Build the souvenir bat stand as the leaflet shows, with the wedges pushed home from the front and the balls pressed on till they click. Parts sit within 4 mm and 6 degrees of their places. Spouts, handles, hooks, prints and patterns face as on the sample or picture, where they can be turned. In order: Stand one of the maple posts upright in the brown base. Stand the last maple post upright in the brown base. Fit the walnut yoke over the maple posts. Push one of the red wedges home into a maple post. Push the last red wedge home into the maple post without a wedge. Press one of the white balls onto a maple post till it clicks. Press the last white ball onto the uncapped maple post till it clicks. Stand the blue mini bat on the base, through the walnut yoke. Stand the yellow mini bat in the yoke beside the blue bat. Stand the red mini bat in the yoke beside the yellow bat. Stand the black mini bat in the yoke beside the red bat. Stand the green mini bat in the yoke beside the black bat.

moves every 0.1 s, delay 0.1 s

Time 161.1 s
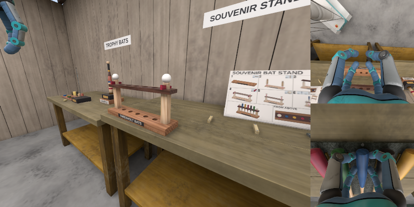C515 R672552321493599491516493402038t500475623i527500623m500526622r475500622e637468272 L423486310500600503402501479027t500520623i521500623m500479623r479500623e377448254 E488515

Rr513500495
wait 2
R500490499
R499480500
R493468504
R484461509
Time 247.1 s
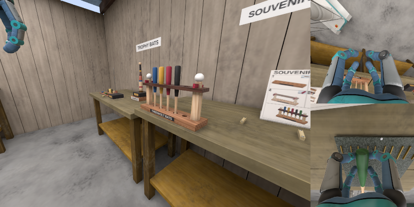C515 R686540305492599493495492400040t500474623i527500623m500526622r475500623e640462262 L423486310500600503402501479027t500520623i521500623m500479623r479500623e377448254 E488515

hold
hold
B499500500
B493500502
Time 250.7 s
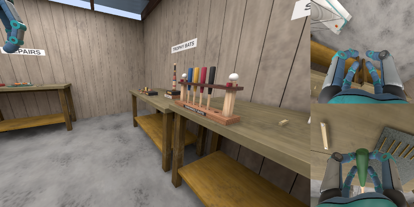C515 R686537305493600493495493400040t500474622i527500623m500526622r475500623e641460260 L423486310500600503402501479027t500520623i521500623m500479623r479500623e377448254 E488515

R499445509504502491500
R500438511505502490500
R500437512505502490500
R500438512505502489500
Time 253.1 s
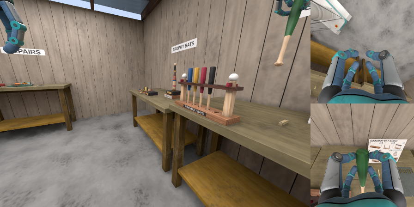C515 R629439376580549534502556417039t500474622i527500623m500527622r475500623e606441294 L423486310500600503402501479027t500520623i521500623m500479623r479500623e377448254 E488515

R448503534508501490500e444504525
R446506531508501489500e439506520
R445508525508500489500e440511517
R444516513508500490500e457513510
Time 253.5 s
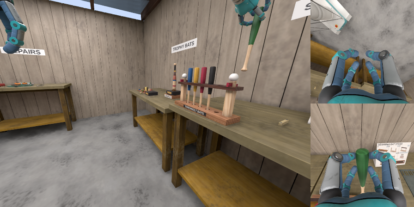C515 R607441391587531537510564424039t500474622i527500623m500527622r475500623e582443305 L423486310500600503402501479027t500520623i521500623m500479623r479500623e377448254 E488515

R448522501507500491500e474509506
R462520495505500493500e486505503
R475513494503500495500
R489506495
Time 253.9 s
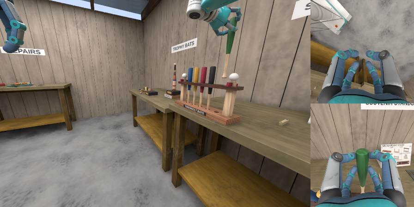C515 R585449395591515540520569430039t500474622i527500623m500527622r475500623e568447308 L423486310500600503402501479027t500520623i521500623m500479623r479500623e377448254 E488515

R497501498
hold
hold
hold
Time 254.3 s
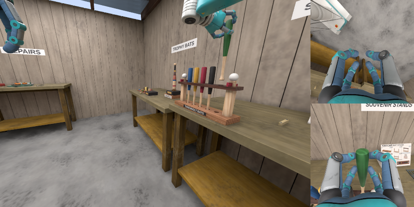C515 R582451394591512540521569431039t500474622i527500623m500527622r475500623e567448308 L423486310500600503402501479027t500520623i521500623m500479623r479500623e377448254 E488515

hold
hold
R500498498501501500500
hold
hold
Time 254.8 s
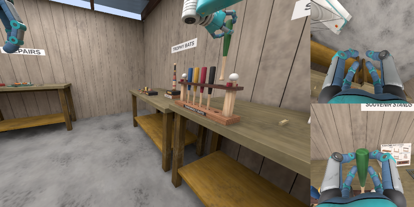C515 R582451394591512540520570431039t500474622i527500623m500527622r475500623e567448308 L423486310500600503402501479027t500520623i521500623m500479623r479500623e377448254 E488515

hold
R502502499
R503509499
R503520500500500501500
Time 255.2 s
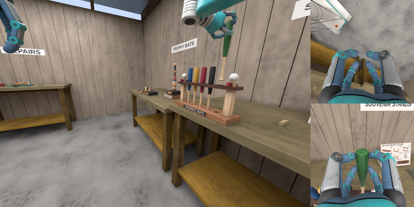C515 R582452394591512539520570431039t500474622i527500623m500527622r475500623e567448308 L423486310500600503402501479027t500520623i521500623m500479623r479500623e377448254 E488515

R502530500e505507502
R501536499e504509503
R501538498
R501540498m501487496
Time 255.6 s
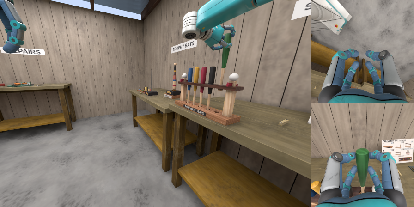C515 R582466394591513540520570431039t500474622i527500623m500527622r475500623e570451309 L423486310500600503402501479027t500520623i521500623m500479623r479500623e377448254 E488515

R501539499
R500538499
R500537498
R500528498
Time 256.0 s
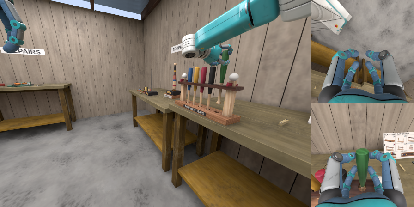C515 R583484394591513540520570431039t500474622i527500623m500527623r475500623e571459311 L423486310500600503402501479027t500520623i521500623m500479623r479500623e377448254 E488515

R500517499
R500507499
R500501499
hold
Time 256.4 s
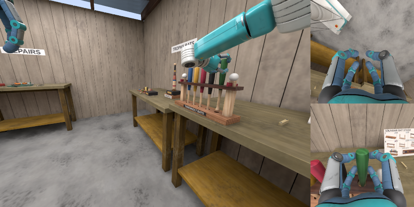C515 R583491394591513540520570432039t500474622i527500623m500527623r475500623e571464312 L423486310500600503402501479027t500520623i521500623m500479623r479500623e377448254 E488515

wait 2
R500500499
R499503499499500501500
R498504500
R499503500
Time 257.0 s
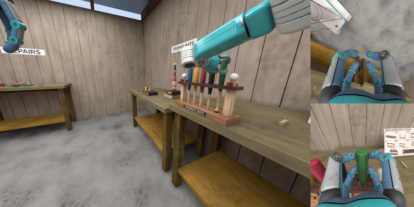C515 R582493394591514539519570431039t500474622i527500623m500527623r475500623e570465312 L423486310500600503402501479027t500520623i521500623m500479623r479500623e377448254 E488515

R500504499
R500504498
R500503499
R500503499
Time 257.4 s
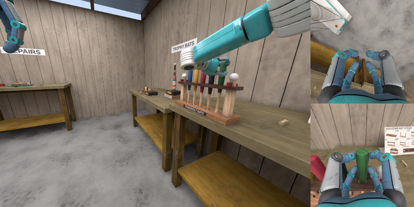C515 R582495394591514539519570431039t500474622i527500623m500527623r475500623e570466313 L423486310500600503402501479027t500520623i521500623m500479623r479500623e377448254 E488515

R501504499
R501504499
R500504499
R500504498
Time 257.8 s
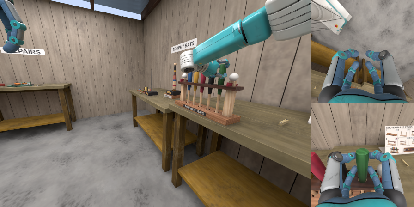C515 R582497394591514539519570431039t500474622i527500623m500527623r475500623e569468313 L423486310500600503402501479027t500520623i521500623m500479623r479500623e377448254 E488515

R500503498
R501501499
hold
R500499499
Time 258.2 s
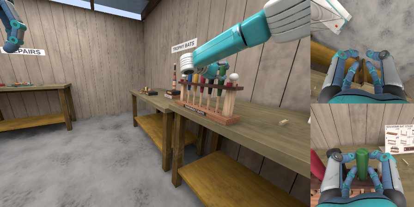C515 R582499394591514539519570431039t500474622i527500623m500527623r475500623e569469313 L423486310500600503402501479027t500520623i521500623m500479623r479500623e377448254 E488515

hold
Rt500507498i490500497m501490497r510500497
Rt500502499i497500499m500497499r503500499
Rt500499500i501500500m500501500r499500500
Rt500498500i502500500m500502500r498500500
Rt500497500i503500500m500503500r497500500
Rt500496500i504500500m500505500r495500500
Rt500494500i506500500m500507500r492500500
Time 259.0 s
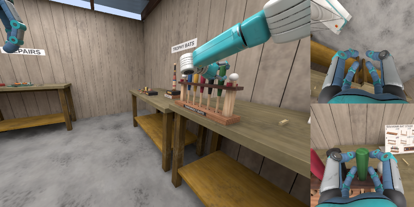C515 R582499394591514539519570431045t500471623i530500623m500529623r472500623e569469313 L423486310500600503402501479027t500520623i521500623m500479623r479500623e377448254 E488515

Rt500496500i504500500m500505500
Rm500502500r496500500
hold
hold
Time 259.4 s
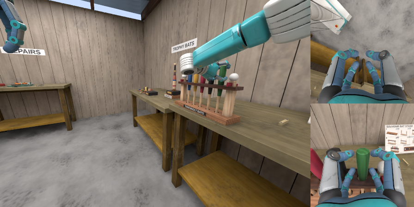C515 R582499394591514539519570431055t500466623i534500623m500534623r466500623e569469313 L423486310500600503402501479027t500520623i521500623m500479623r479500623e377448254 E488515

hold
hold
hold
R500497499
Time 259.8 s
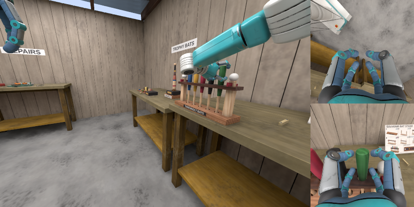C515 R582499394591514539519570431055t500466623i534500623m500534623r465500623e569469313 L423486310500600503402501479027t500520623i521500623m500479623r479500623e377448254 E488515

R499492498
R497483497
R493470496
R488460494
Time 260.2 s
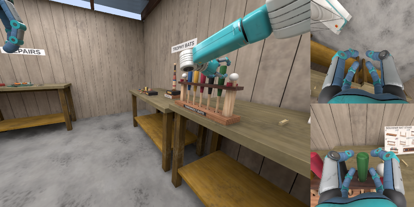C515 R581494393591514539519570431055t500466623i534500623m500534623r465500623e570467313 L423486310500600503402501479027t500520623i521500623m500479623r479500623e377448254 E488515

R480459490
R476464487e487474495
R479475489
R485484492
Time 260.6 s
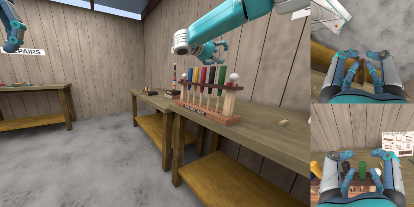C515 R572478389591514540519570431055t500466623i534500623m500534623r465500623e567456311 L423486310500600503402501479027t500520623i521500623m500479623r479500623e377448254 E488515

R493493496
hold
hold
hold
